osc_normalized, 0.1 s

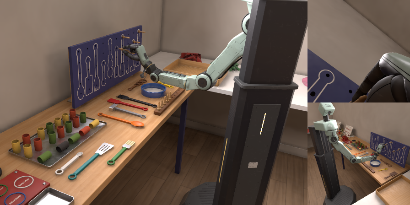R 539 620 271, 50 86 7, -3 -6 100, 0, tips 20 43 148, 22 66 150, 8 54 76, -13 51 68. Base. Camera -1281 648 744, 90 -11 -42, -10 -99 5

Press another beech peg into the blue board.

[0.000, 0.000, 0.000, 0.000, 0.000, 0.000, 1.00, 0.000, 0.000, 0.000, 0.000, 0.000, 0.000, 0.000, 0.000, 0.000, 0.000, 0.000, 0.000, 0.000, 0.000, 0.000]
